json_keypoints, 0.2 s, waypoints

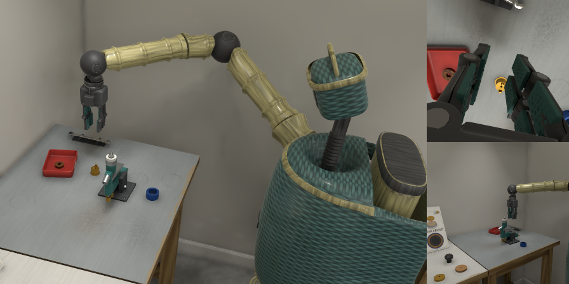R 831 -219 144, -1 -1 -100, -100 -2 1, 32. Camera 244 1119 1033, 10 -84 -54, -97 -20 13
{"arm": {"points": [832.1, -218.8, 264.0, 856.8, -218.9, 143.8, 805.3, -220.0, 144.3]}}

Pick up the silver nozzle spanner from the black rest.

{"arm": {"points": [846.4, -239.2, 251.0, 869.2, -229.4, 130.8, 822.3, -250.9, 131.2]}}
